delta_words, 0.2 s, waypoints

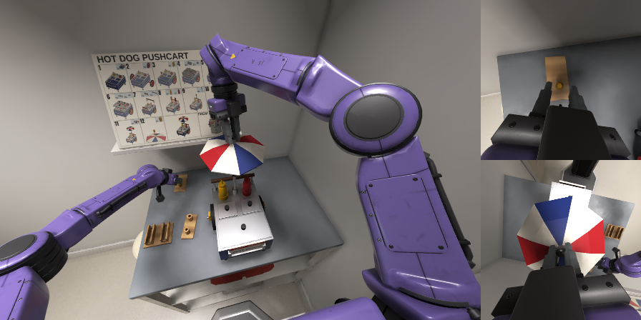R -24 288 408, 12 98 -18, -82 0 -57, 18. L -331 638 530, 9 81 58, 99 0 -16, 36. Base. Head -12 43. Camera 715, 0 68 73, 100 0 0

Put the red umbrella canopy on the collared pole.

R right 1 down 7 close 18 L right 0 B500500500
